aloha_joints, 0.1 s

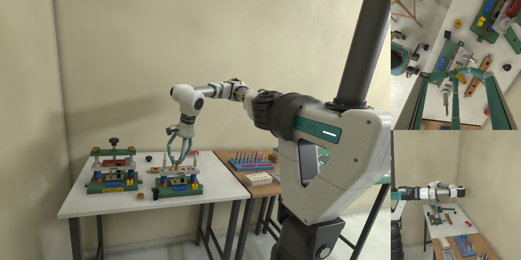R joints 71 105 -71 136 -99 87 -54, 276 -427 138, 9 -19 -98, -7 -98 18, 7, tips 0 -4 198, 12 5 199, -11 6 199. Torso joints 359. Base. Camera 445 305 515, -30 -91 -28, -96 28 10
[1.248, 1.838, -1.237, 2.382, -1.729, 1.524, -0.940, 0.04, 0.000, -0.004, 0.198, 0.012, 0.005, 0.199, -0.011, 0.006, 0.199, 0.359, 0.000, 0.000, 0.000]

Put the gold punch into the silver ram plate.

[1.241, 1.837, -1.248, 2.380, -1.742, 1.510, -0.938, 0.00, 0.000, 0.002, 0.196, -0.009, -0.001, 0.191, 0.011, -0.001, 0.190, 0.359, 0.000, 0.000, 0.000]
